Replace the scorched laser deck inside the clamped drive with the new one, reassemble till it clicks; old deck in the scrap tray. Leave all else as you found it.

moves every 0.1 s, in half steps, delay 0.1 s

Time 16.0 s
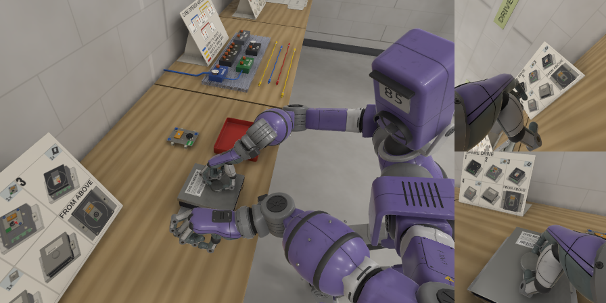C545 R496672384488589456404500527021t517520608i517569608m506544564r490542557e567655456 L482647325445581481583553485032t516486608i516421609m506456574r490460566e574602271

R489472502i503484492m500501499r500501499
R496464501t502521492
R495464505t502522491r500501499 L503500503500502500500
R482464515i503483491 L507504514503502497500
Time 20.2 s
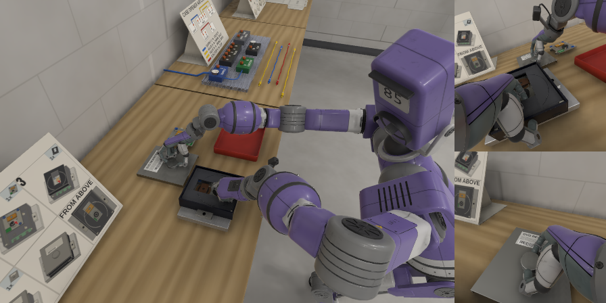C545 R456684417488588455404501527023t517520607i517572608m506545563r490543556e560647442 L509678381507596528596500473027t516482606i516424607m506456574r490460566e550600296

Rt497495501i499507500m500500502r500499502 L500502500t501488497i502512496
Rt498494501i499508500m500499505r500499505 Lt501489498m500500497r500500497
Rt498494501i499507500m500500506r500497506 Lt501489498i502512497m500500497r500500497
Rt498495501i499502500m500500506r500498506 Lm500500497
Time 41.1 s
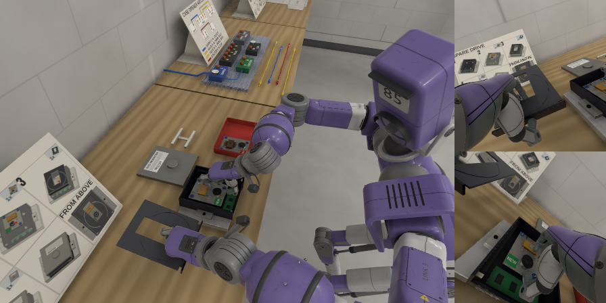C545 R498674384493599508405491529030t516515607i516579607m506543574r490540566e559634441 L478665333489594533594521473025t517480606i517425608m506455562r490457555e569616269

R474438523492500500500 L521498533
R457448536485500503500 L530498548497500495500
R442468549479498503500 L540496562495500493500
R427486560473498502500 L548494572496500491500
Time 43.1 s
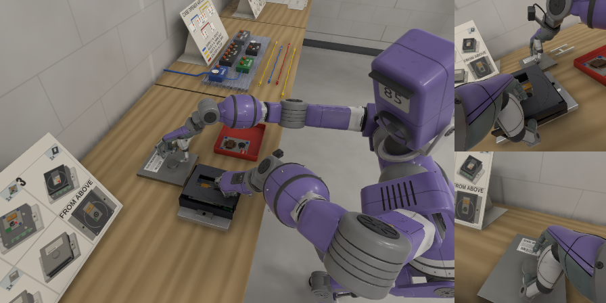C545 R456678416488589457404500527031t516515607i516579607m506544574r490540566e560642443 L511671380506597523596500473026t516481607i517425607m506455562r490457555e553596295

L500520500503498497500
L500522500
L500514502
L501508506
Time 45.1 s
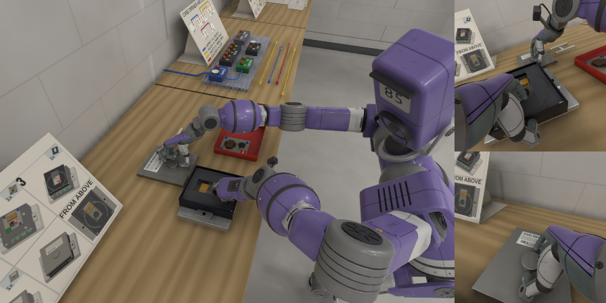C545 R457684417488589457404500527030t516516607i516579607m506544574r490540566e560645442 L509678381509595529597499474026t516481607i517425607m506455562r490457555e550601295

hold
Rt499502499i500497500 Lt501491498i501509498
Rt500508499i501491500 Lt500497499i500503499
Rt501509500i501493500 Lt500501500i500499500
Rt500507499i501495499m500500499r500500499
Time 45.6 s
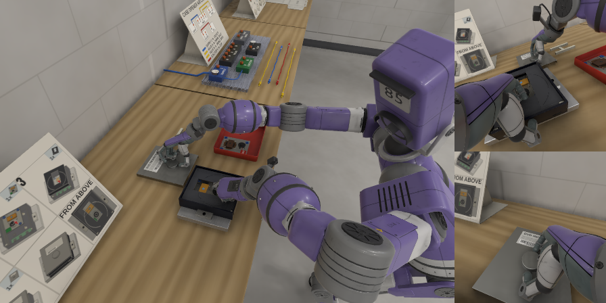C545 R456684417488589457404500527024t517519606i516574607m506544574r490540566e560645442 L509678381509595529597499474026t516481607i517425607m506455562r490457555e550601295

Rt500508498i501492497m500500497r500500497 Lt500502500i500498500
Rt500511497i502489496 Lt499503501i500498500
Rt500511497m500500497r500500497 Lt499503502i499497502
Rt500514497i502487496m500500497r500500497
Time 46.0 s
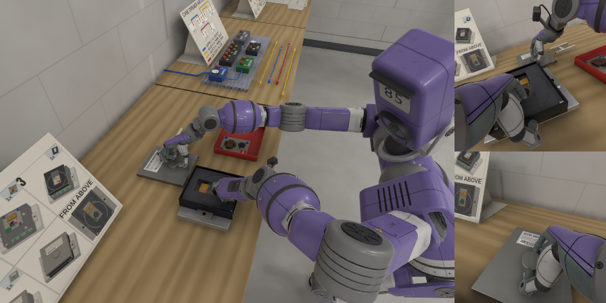C545 R456685417488589457404500527020t517522606i517573607m506544571r490540563e560645442 L509678381509595529597498474030t516484607i517423607m506455562r490457555e549601295

Rt500514496m500500497
Ri502486495m500500497r500500497 L498492500
R500506500m500500497r500501497 L498480500i499497502
R500498500 L498470502i500499501m500501502r500501502
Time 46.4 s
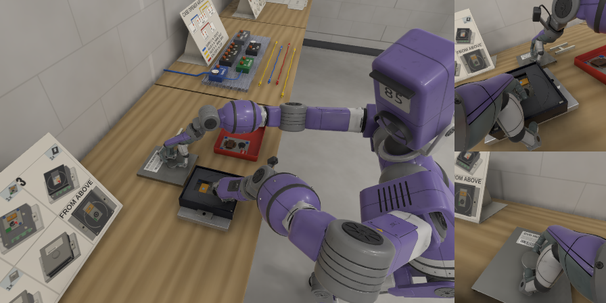C545 R456684417488589457404500527020t517523606i517573607m506544567r490541560e560645443 L509677381509595529597498474033t515485609i516421609m506455562r490457555e550600295

R500486500m500500497r500501497 L498460500m500501506r500502506
R498468498t500512496i502488496r500501498 L494446489497500503500t500500499i500501499m500500507r500502508
R500452500t501513495i502487495m500501498 L491434477494498509500m500500506r500502506
R500438500t501512496i502488496m500501498r500501499 L485434464491494514500m500500506r500501505
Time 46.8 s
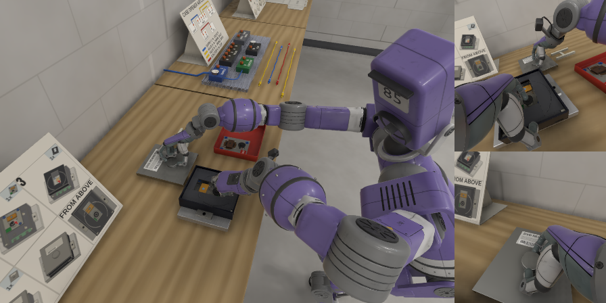C545 R456680417488589457404500527020t517523607i517572607m506544564r490542556e560642443 L508667379508596527597500474032t516485608i516421609m506456569r490459562e555595293

R500428500t501513495i502487495 L478444450488494518500
R506430493t501514495i502486495 L470460434485492523500m500500503
R513438487 L463472424482490527500
R527452479498500502500e508500537 L462478420479490528500
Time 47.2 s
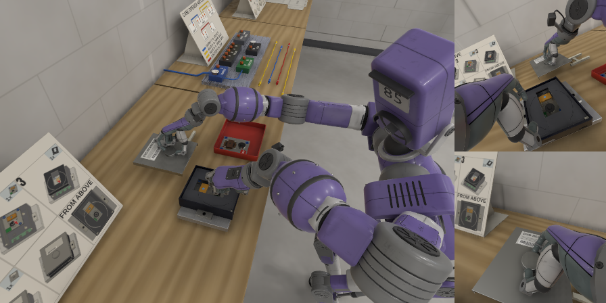C545 R457666416488589457404500527021t517523607i517572608m506545562r490543556e560635444 L502656367491598518597513479032t516485608i516421609m506456574r490460566e563593286

R539466470e512514546 L463482418479490530500
R552484460 L463484418479490530500
R562494450498500500500 L461482416479490530500
R565502449496500499500 L461484418479490530500
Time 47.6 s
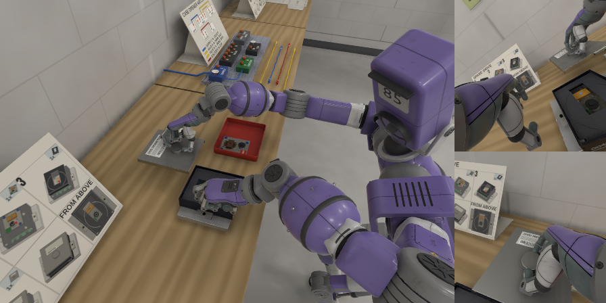C545 R467659408487589456404499527021t517523607i517572608m506545562r490543556e563639455 L493651348469595502594531483032t516485608i516421609m506456574r490460566e568598277

R567502447 L460486420481488531500
R565502447498500500500 L467488427482490527500
R565500447496500499500 L473488439485492523500
R565500447 L479492454488494516500
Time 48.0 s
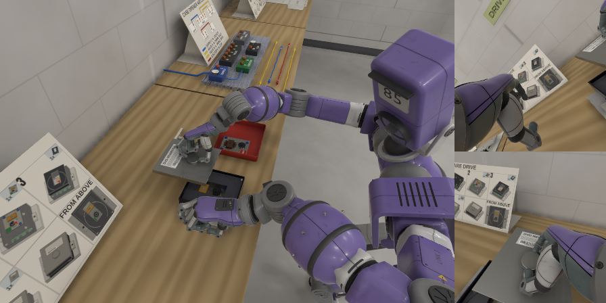C545 R481660397486588454404499528021t517523607i517572608m506545562r490543556e566642460 L484648331450586487586548484032t516485608i516421609m506456574r490460566e572606271

R562502450498498500500 L486496470492496510500
R555510457498498500500 L493498486
R545520463
R528524475498500500500
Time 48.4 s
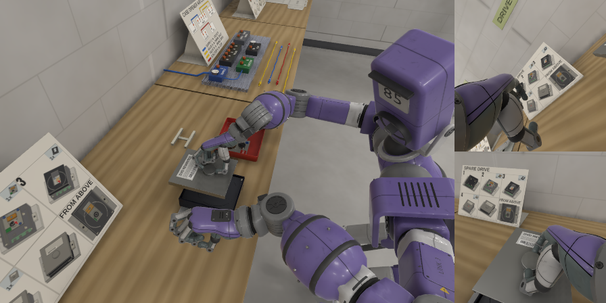C545 R494661386486587453404500528021t517523607i517572608m506545562r490543556e567644461 L481647325445581481583553484032t516485608i516421609m506456574r490460566e573608269

R513526488
R505516497
hold
L500500500
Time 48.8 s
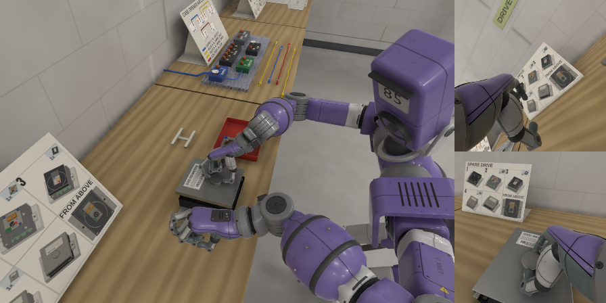C545 R496665384486587452404500528021t517523607i517572608m506545562r490543556e567647461 L481647325445581481583553484032t516485608i516421609m506456574r490460566e573608269

hold
R500502502
R500510502498500500500
R502520502496500499500
R502520502496500499500
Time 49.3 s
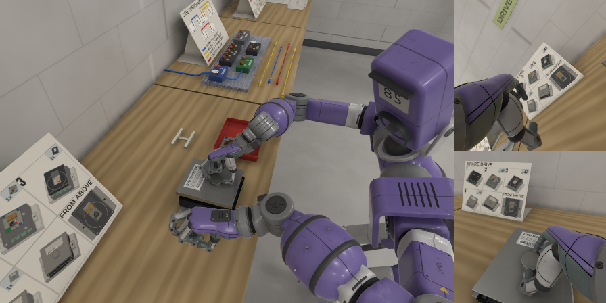C545 R497667384487586451404501528021t517523607i517572608m506545562r490543556e568648462 L481647325445581481583553484032t516485608i516421609m506456574r490460566e573608269

R500516500
R499510496
R498504491
R497502493502500500500
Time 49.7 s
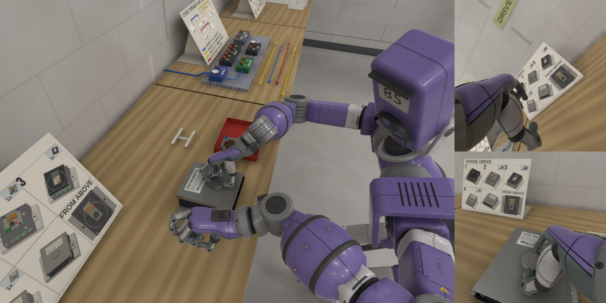C545 R496670383487586450404501528021t517523607i517572608m506545562r490543556e568650461 L481647325445581481584553484032t516485608i516421609m506456574r490460566e573608269

R500504498504500499500
R502506498506500499500
R504506499506500499500
R506504499504500499500
